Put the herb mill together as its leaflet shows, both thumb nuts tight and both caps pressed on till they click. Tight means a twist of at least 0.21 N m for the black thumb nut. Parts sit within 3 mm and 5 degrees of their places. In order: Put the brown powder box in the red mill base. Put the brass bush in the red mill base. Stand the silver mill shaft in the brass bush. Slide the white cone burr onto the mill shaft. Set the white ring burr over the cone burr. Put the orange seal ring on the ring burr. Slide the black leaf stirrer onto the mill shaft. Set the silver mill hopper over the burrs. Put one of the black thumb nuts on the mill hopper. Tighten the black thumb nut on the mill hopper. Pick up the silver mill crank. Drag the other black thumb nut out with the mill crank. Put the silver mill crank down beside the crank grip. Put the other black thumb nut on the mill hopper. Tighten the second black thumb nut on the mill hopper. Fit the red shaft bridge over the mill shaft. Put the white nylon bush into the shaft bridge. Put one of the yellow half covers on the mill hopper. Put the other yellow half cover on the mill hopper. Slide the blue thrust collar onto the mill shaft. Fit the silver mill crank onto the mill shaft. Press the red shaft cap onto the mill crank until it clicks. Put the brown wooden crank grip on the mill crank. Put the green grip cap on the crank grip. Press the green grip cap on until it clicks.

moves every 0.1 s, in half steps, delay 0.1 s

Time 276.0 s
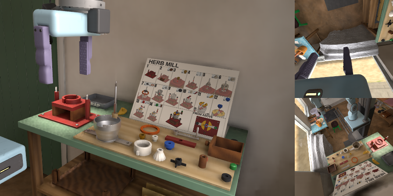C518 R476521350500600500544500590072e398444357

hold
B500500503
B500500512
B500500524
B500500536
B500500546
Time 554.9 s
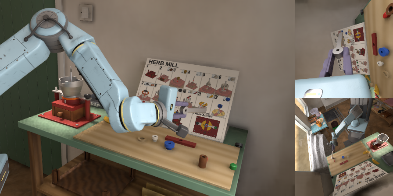C518 R534562418580515558491599486023e436509425

R533498525446498473500e497532540
R536500529446496473500e498536538
R538502529444496474500e501542539
R538506532444496477500e503546538
R541510532443496479500e505548534
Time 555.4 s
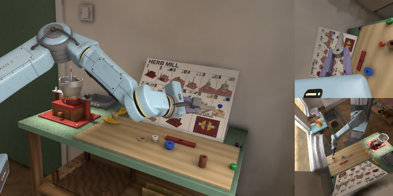C518 R545561426583523550519573434023e436518436

R545514534443494482500e508552531
R545514534441494483500e508554529
R545516534441496483500e509554526
R546516536441496483500e511556522
R547516538441496483500e515558517
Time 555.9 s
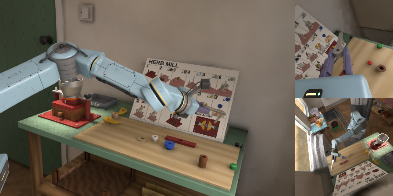C518 R557565436586534538532523408023e438532444

R551520540442494485500e520560508
R558524542443494487500
R562530544449496490500
R561536547455496493500
R556536543469496498500
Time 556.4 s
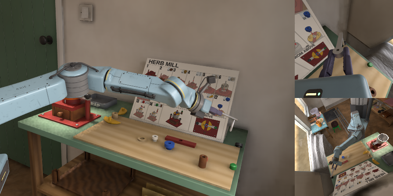C518 R573572448589540522536469412023e445548444

R550532538480498500500
R538524529488498501500
R531520522491498501500
R520512510494500502500
hold
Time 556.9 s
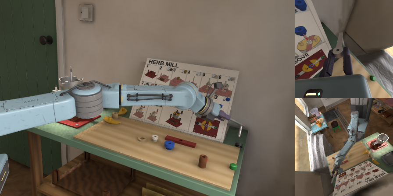C518 R583579457588543518538455419023e458561431

R500500500
hold
hold
R492498499
R480500500
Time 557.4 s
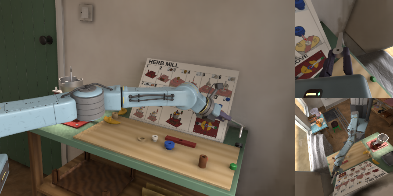C518 R584579457588544517538455419023e460562429

R468504503
R467506502e459484552
R468504501e462488543
R473504500
R481502501
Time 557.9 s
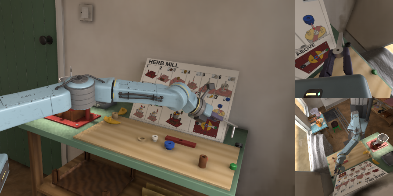C518 R576580457588544517538455419023e450558441

hold
hold
hold
hold
Re502488496
Re503472490
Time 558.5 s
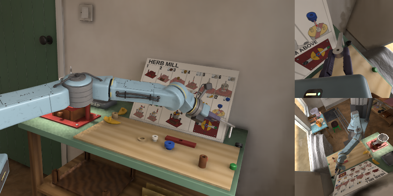C518 R574581457588544517538455419023e448556443

Re501464487
Re504464485
R500500500e504466482
Re506468481
Re506472481
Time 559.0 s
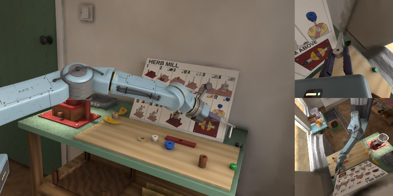C518 R574581457588544517538455419023e449548440

Re506474481
R500500500e506476481
Re508478480
hold
Re505486484
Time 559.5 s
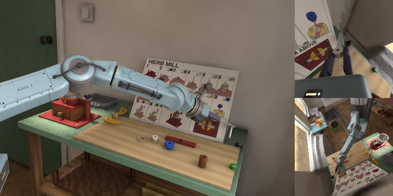C518 R574581457588544517538455419023e450541435

hold
Re505488486
R500502500
hold
hold
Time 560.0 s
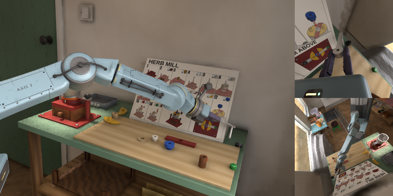C518 R574581457588544517538455419023e452538431

Re503494493
hold
hold
hold
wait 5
R513498498
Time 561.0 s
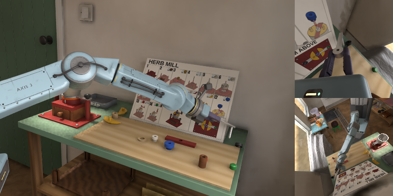C518 R574581457588544517538455419023e452538430

R528498494
R537500493
R535500494498500501500
R525504494500498503500
R514510492498498501500
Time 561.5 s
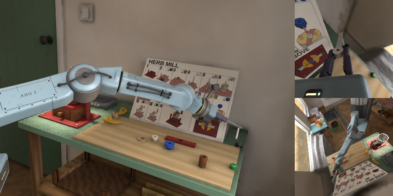C518 R581580456588545517538455419023e457548428

R506508491
R504510492498500501500
R503504493
hold
hold
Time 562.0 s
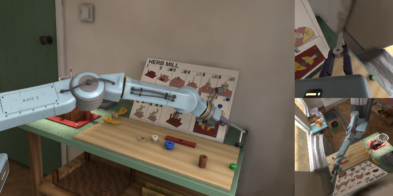C518 R583583453587546517540455420023e460552425

hold
hold
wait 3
R500502500498500501500
R500504500497498502500
R500506497
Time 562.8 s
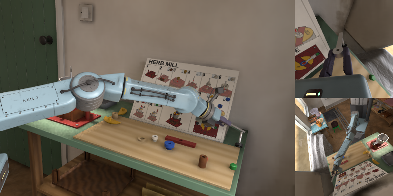C518 R583583454587546517540454420023e460552426

R499504496
hold
R499502498
R499504498
R499504498
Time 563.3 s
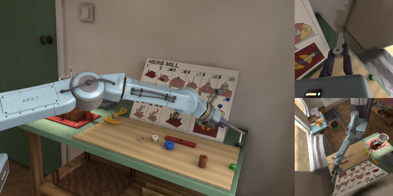C518 R583584453587547517541454421023e460552425

hold
hold
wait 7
R499500498
R498502497
R496502495
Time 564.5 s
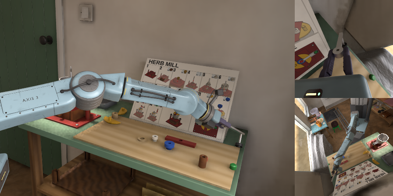C518 R583585453587547517541454421023e460551425

R496500495502502499500
R496498495
R496496495503500498500
R498498494505500496500
R496500495505502496500
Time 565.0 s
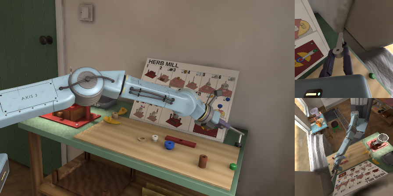C518 R582585452587546517540454420023e459548426

R495500496505502496500
R495500496505502496500
R496500495505502496500
R496500495506502495500
R495502494506502495500
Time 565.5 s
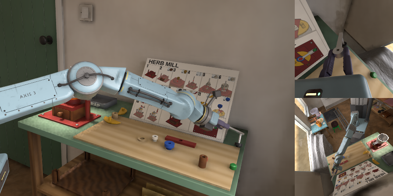C518 R581585450589542518537457417023e458543424

R495500496505502496500
R496502498505502496500
R495502496506502495500
R496502495506502495500
R496502495506502495500
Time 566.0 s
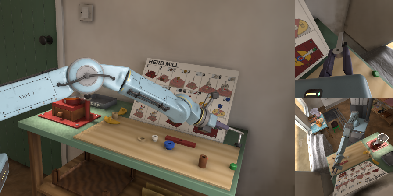C518 R580585449591537518533460414023e460538417

R495502496506502495500
R495500496506502495500
R496500495506502498500
R496500495507502500500
R497500492510502500500
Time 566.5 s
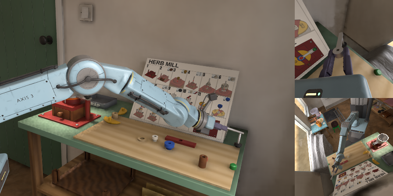C518 R579585448593532518530464412023e462535411

R495500494511504502500
R496500491511504505500
R494500492511504505500
R494500492510504503500
R493500493508504504500
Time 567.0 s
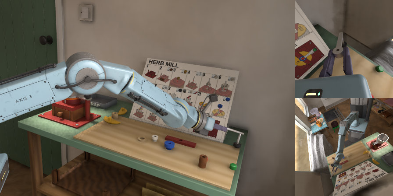C518 R577585446593532519527474407023e462533407

R494500492508502504500
R493500493507502503500
hold
R499500498501500502500
hold
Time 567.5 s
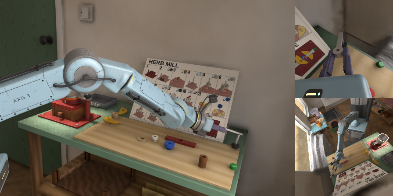C518 R576585444593533518526481405023e462531404

R500500500
hold
hold
hold
hold
hold
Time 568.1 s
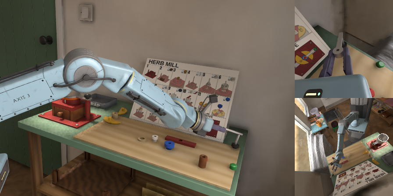C518 R576585444593533519526481405023e462531404

R494502495504500502500
R487502489507500503500
R485502486507500503500
R485502489510500503500
R483502487510500503500
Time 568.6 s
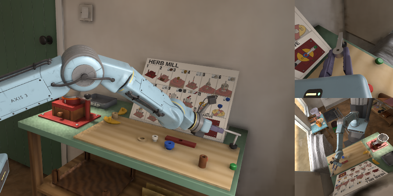C518 R573585442592533520526486404023e462529400

R481502487507500503500
R477502489505500504500
R477502489504498502500
R475502489503498500500
R473500487503500500500
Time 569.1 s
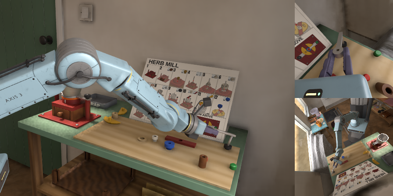C518 R567585439592533523527492404023e462524392

R472500488504500502500
R472500488503498500500
R472502486503498500500
R472502488
R473502487503498500500
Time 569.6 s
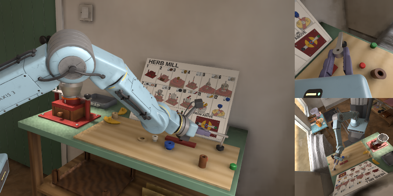C518 R559585435591533525528495404023e460520385

R472502488
R472502486503498500500e497492465
R472502488e497496462
R472502486503500500500e497498462
R472502488503498500500e497498462
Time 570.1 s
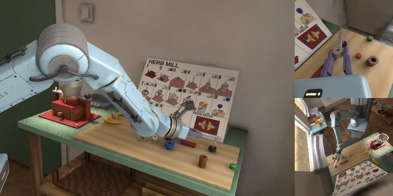C518 R552586432591532527529498404023e459517377

R475500489e498496470
R479500491501498502500e496494481
R486500495
hold
hold
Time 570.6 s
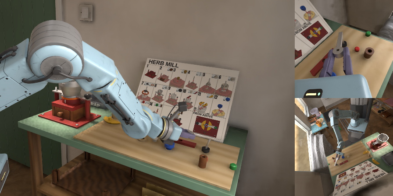C518 R546586430590531529530499405023e458516370

hold
hold
hold
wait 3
R503498500
R503494500
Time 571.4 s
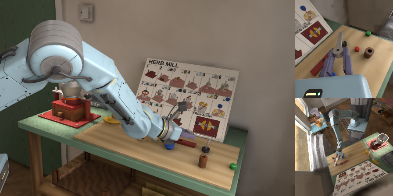C518 R546586430590532529530499405023e458515370

R503490500
R503490500
R501490502
R498486501
R488484501
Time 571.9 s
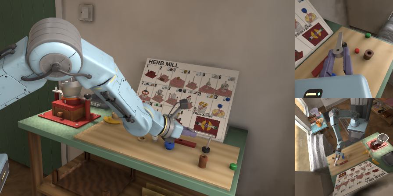C518 R547583430590532529530499405023e457514370

R480486502
R475486503
R477488502
R488492501
R496496501
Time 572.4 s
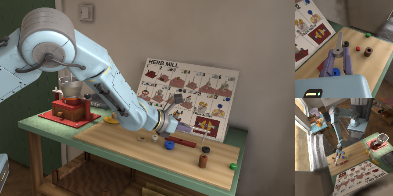C518 R542579430590532529531499405023e454510370

R500500500
hold
hold
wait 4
R498494497491496494500
R495488494479490491500
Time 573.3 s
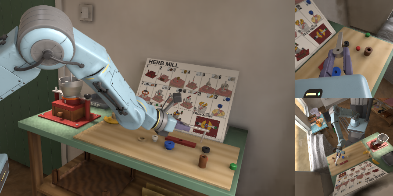C518 R541579430590532529531498405023e453509370

R491482491465484486500
R489480488455480483500
R487478485450478479500
R487478482449476478500
R485482483448476476500
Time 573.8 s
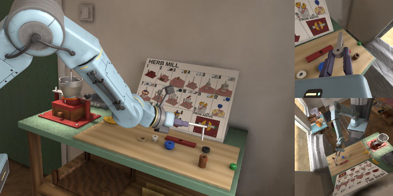C518 R539574427590529533543458420023e448503371

R487484482448478476500
R485486483450478475500
R486488481451480474500
R485490479450480472500e483484510
R484492482452478471500e484486509
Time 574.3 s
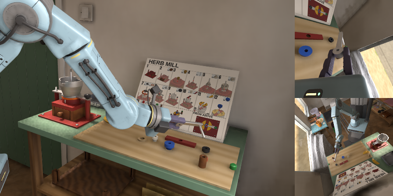C518 R535570422589524539540417461023e443497372

R482494481452478468500
R482496478452480468500
R482498478455480468500
R483502480457480467500
R484506482455480466500
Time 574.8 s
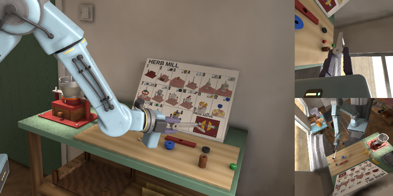C518 R530569417587517547515402509023e440495373

R484506485454478464500
R484510485455480466500
R487512485454482464500
R489514488455482461500
R490518490457482462500
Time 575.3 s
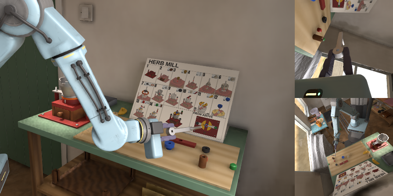C518 R526571413582512556481414546023e441496373

R491524491457484462500e521520512
R494526495458486459500e523522515
R496530498460486458500e531530512
R499534498461486457500e534536510
R501544504461486457500
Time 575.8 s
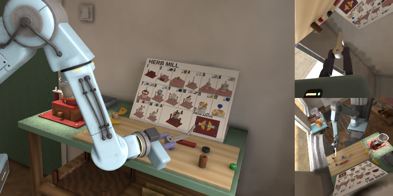C518 R523578411576505565442458570023e447502375

R505552506465488459500
R507558507474492467500
R510558510482496478500
R510550510489498488500
R507536507494500492500
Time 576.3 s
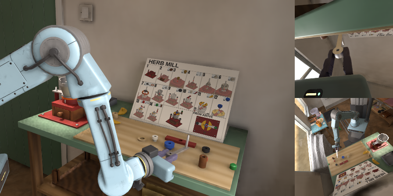C518 R525593413571501571429497571023e458515378

R502520503
R501506502
R502500499500500500500
hold
hold
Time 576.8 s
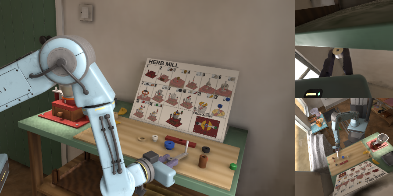C518 R526597413571500571429500571023e461520379

R500508500
R498516501
R500518500
R500514500
R500512500
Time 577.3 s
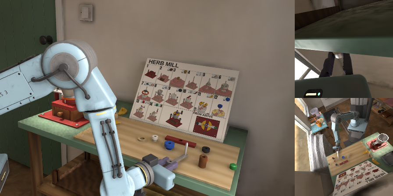C518 R526599413571500571429500571023e462522378

R498508501
R500506500
hold
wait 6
R500504500500500500515
R500504500500500500510
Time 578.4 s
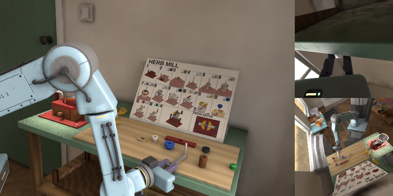C518 R526601413571500571429500571023e463524378

hold
hold
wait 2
R496498501
R490496500e496492508
R480494490
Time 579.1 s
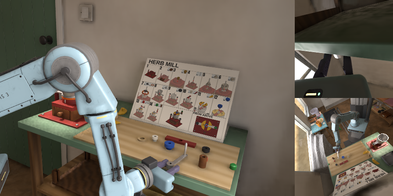C518 R525601413571500571429500571033e463524378

R475496479
R474496472
R476498478
R485500486
R496500495
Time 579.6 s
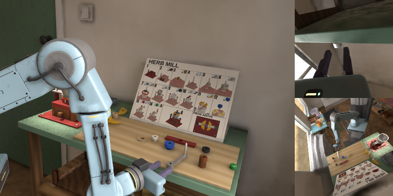C518 R519600408571500570430500571033e462521375

hold
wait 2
R500492500e500492503
R500480500e500478503
R500464500e498464501
R500454500e496454501
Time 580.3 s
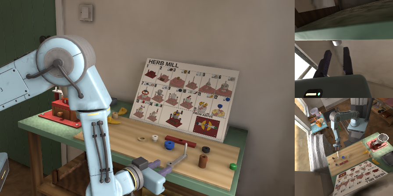C518 R519598408571500571429500571033e461519375

R500450500e496450501
R500454500e497454500
R500462500e500460500
R500464500e500462500
R500462500e500462500
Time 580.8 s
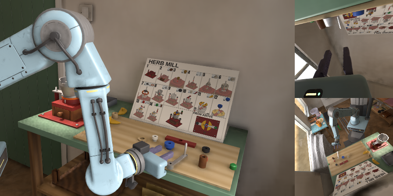C518 R519585408571500571429500571033e461507375

R500462500e500462500
R500464500e500462500
R500464500e500462500
R500464500e500462500
R500468500e503466500
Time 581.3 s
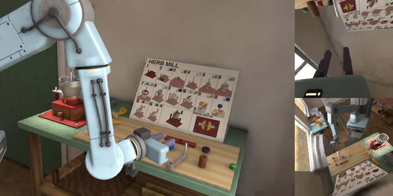C518 R519575408571500571429500571033e461496375

R500480500e507476500
Re506490498
hold
hold
hold
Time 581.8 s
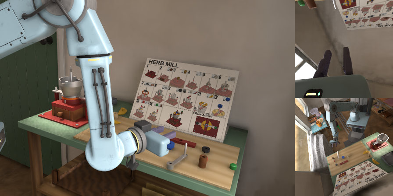C518 R519571408571500571429500571033e462492374

R500498500
R501500502496500501500
R506502508487502499500
R510504517475504496500
R516508525461506494500
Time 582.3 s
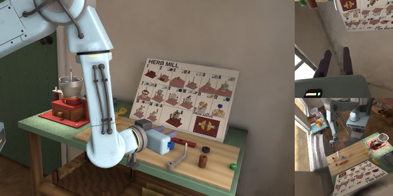C518 R520571409572504570430505571033e461491377

R519512530451508494500
R522514534444510494500
R523512532441510493500
R525512534441510493500e458490612
R526514533439510495500e453500613
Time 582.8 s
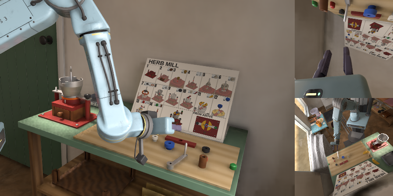C518 R524574417577528558436540566033e454485400

R523514532439508497500e451508607
R524512530440506499503e454516600
R527514530440504499500
R527516530440502499500
R527516527440500502500
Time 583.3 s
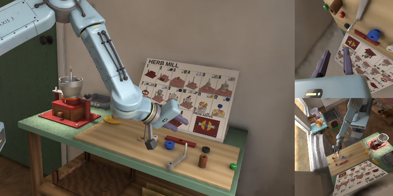C518 R532578425580551531441572537036e442488427

R528516524439500505500
R529518523440496506500
R530520521441492511500
R531524512443490517500
R532526507445488520500
